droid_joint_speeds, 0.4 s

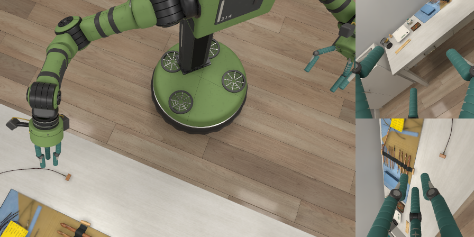R joints -42 59 74 104 58 -84 -109, 319 -683 214, 47 -41 -78, -87 -8 -48, 25. L joints 46 34 -7 133 -99 84 3, 443 81 366, 47 -80 -38, -87 -49 -6, 102. Torso joints 654. Camera 559 -385 1105, -23 10 -97, 38 92 1

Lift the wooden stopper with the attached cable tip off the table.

[-0.08, 0.28, -0.20, -0.39, 0.17, -0.03, -0.48, 0.75, 0.00, 0.00, 0.00, 0.00, 0.00, 0.00, 0.00, 0.00, 0.000]
